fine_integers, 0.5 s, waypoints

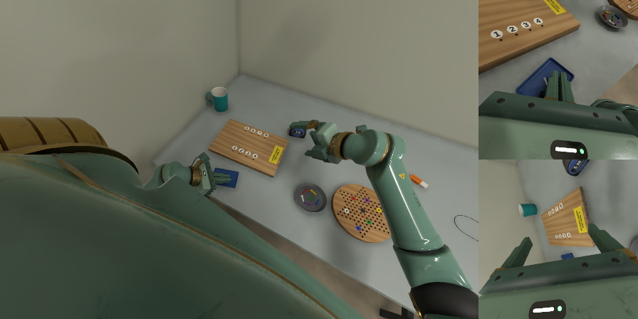R 503 76 175, 27 72 -64, 4 -67 -74, 110. L 300 239 27, 64 -47 -60, -59 -81 0, 3. Camera 108 41 598, 43 31 -85, 59 -81 0
50294,7578,17518,-22849,917,-3365,10997,29982,23926,2696,24606,-8018,12190,349

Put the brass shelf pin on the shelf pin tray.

50291,7582,17520,-22849,916,-3364,10997,29996,23931,2744,24531,-7976,12262,1605
